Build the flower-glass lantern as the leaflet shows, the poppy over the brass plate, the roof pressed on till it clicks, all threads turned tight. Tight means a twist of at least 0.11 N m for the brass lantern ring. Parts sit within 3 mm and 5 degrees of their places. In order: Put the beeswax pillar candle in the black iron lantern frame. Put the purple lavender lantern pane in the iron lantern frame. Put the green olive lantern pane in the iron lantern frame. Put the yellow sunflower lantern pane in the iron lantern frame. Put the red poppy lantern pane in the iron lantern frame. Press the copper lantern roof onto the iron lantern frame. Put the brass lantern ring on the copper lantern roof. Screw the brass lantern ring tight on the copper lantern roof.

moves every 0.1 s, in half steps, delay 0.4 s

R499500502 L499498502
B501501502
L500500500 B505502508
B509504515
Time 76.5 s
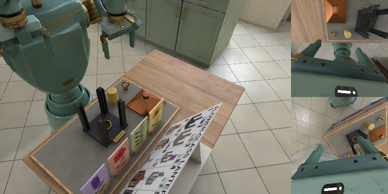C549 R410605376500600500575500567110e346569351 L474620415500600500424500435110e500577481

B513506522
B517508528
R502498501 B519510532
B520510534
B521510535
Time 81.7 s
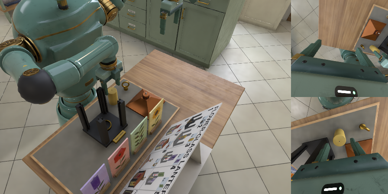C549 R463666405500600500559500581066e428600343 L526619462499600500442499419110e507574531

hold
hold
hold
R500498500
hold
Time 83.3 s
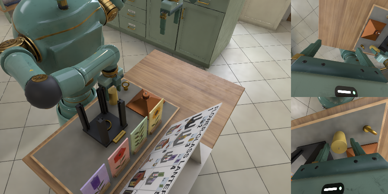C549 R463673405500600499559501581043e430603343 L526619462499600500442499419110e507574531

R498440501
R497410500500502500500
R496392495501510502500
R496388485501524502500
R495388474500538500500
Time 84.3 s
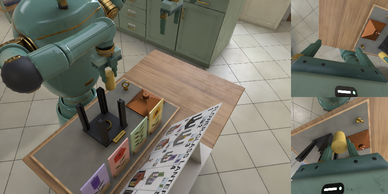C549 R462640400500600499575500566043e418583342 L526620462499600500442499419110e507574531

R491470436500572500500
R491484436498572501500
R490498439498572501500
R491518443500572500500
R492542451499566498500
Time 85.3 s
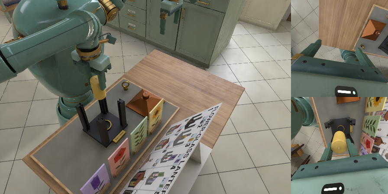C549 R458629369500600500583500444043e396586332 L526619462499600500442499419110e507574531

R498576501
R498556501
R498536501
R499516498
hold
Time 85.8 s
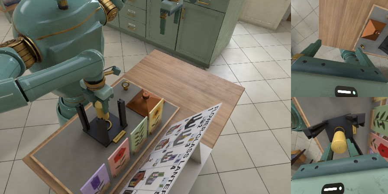C549 R458657368500600500581500442043e398601327 L526619462499600500442499419110e507574531

R498498501
hold
hold
hold
R498504501
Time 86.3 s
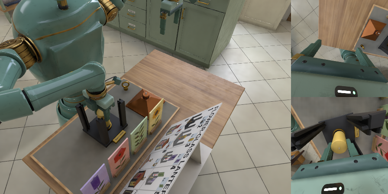C549 R457664368500600500582500442043e398603327 L526619462499600500442499419110e507574531

R500508503
R500510503
R498510501
R498508501
R498508501
R498510501
R500510500
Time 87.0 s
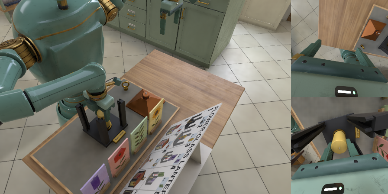C549 R457666368500600500582500442043e399605327 L526619462499600500442499419110e507574531

R500510500
R498508501
hold
R498498501
hold
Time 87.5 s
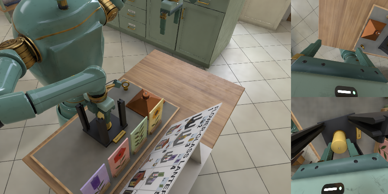C549 R457669368500600500582500442043e399606327 L526619462499600500442499419110e507574531

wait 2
R500498500
hold
R500500500500500500513
hold
R498498501
hold
R498490501
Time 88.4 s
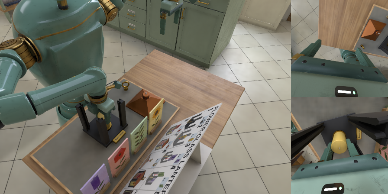C549 R457670368500600500582500442043e399606327 L526619462499600500442499419110e507574531

R498466501
R498436501
R500408500
R501394494
R501398479
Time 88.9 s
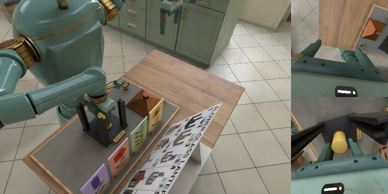C549 R457668368500600500582500442056e399605327 L526619462499600500442499419110e507574531

R501416453501500502500
R505450419
R508480394500500500500
R508498384
R508504384
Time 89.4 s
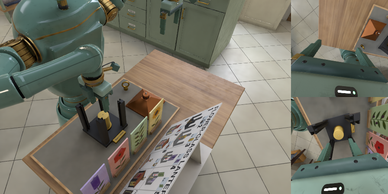C549 R458641363500600500582500442056e394592329 L526619462499600500442499419110e507574531

R508510384
R508514384
R508516387
R507516393
R507514408
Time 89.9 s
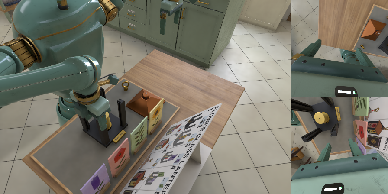C549 R460639336500600501582501442056e389592328 L526619462499600500442499419110e507574531

R504514428
R503514452
R502512470
R500508487499500498500
hold
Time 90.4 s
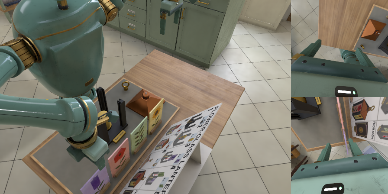C549 R462644306499600501582501442056e394594328 L526619462499600500442499419110e507574531

hold
hold
hold
R497520502498500501468
R494540505497502500500
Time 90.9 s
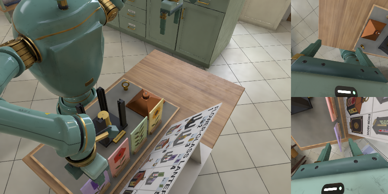C549 R463645302500600501582500442056e395595328 L526619462499600500442499419110e507574531

R494548505
R496546501500500500500
R497538500
R500528500
R501514502
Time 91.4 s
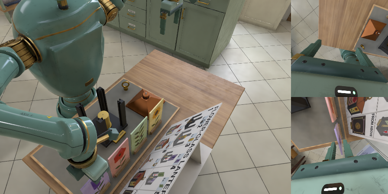C549 R462653303500600499581500442024e393599327 L526619462499600500442499419110e507574531

hold
R498498501
hold
hold
hold
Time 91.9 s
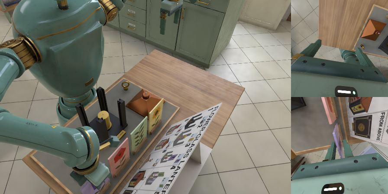C549 R462659303500600500581500442024e393602326 L526619462499600500442499419110e507574531

R500498500500500500476
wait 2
R498500501
R498484501
R498454501
R500418503
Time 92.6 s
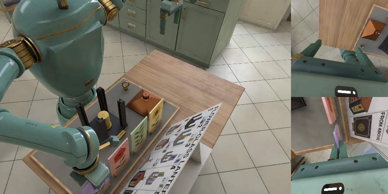C549 R462659303500600500581500442005e393602326 L526619462499600500442499419110e507574531

R500392503
R500380503
R500376503
R494388522
R488410555
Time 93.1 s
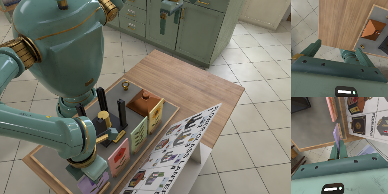C549 R462643303500600500581500442005e394594328 L526619462499600500442499419110e507574531

R481436586
R477462607
R475480617
R473488621
R473492621
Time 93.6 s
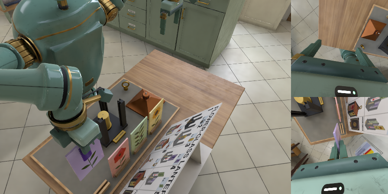C549 R460617314500600499581499442005e393580334 L526619462499600500442499419110e507574531

R473496621
R473498621504498502500
R474500619
R476502608
R479502593
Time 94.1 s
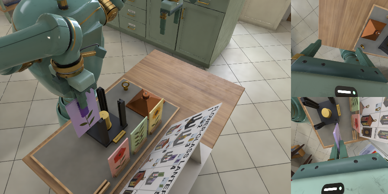C549 R453614346500600499581499442005e385579334 L526619462499600500442499419110e507574531

R484502574
R488502553
R492500532
R496500514
hold
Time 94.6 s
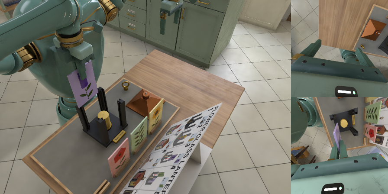C549 R447614373500600500582500442005e389578335 L526619462499600500442499419110e507574531

hold
hold
hold
hold
R498498501
hold
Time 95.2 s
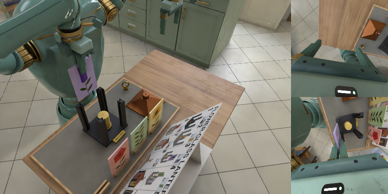C549 R446614377500600501582500442005e391578335 L526619462499600500442499419110e507574531

hold
R498508501497502500500
R500518500496502498500
R501520502
R498520501
R498532501
R498546501
R500562500
R500574500
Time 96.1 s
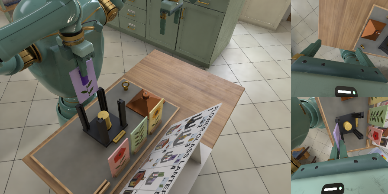C549 R446619377501600499581499442005e391580334 L526619462499600500442499419110e507574531

R498580501
R498578501
R498572501
R498564501
R498546501
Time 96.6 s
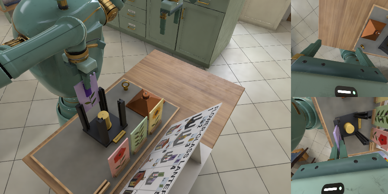C549 R446637377501600499581499442005e393590330 L526619462499600500442499419110e507574531

R498530501
R498520501498500501500
R498516501
R498508501
hold
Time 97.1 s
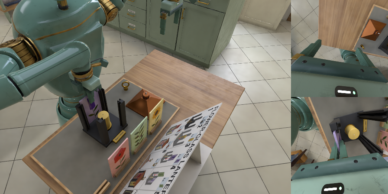C549 R446653377501600499581499442005e394598327 L526619462499600500442499419110e507574531

hold
R500498500500500500500
hold
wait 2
R498500501500500500535
R498502501
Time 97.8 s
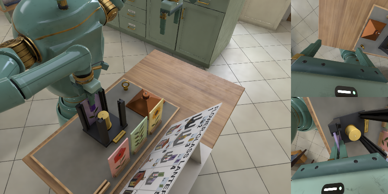C549 R446655377501600499581499442005e395599327 L526620462499600500442499419110e507574531

R498504501
hold
R498488501
R498460501
R508438497
R530430484
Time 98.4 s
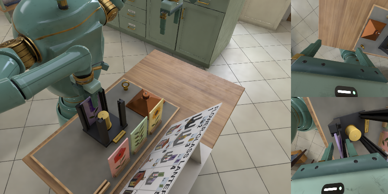C549 R446656377501600499581499442040e395599327 L526619462499600500442499419110e507574531

R555440467
R580466450
R595492440500500500500
R599506438
R599512438500500500500
